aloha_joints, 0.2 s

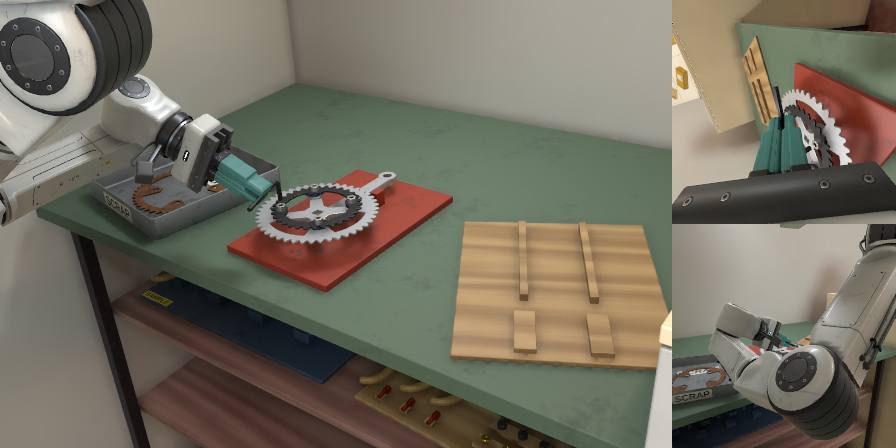R joints -129 54 104 109 -111 -79 -8, 581 169 113, 42 -76 -49, -26 42 -87, 5. Torso joints 524. Base. Camera 131 -680 575, 49 72 -48, 80 -60 -9
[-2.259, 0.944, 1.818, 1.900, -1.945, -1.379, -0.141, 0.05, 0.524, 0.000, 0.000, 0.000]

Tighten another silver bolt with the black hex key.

[-2.261, 0.940, 1.828, 1.895, -1.932, -1.372, -0.148, 0.00, 0.524, 0.000, 0.000, 0.000]
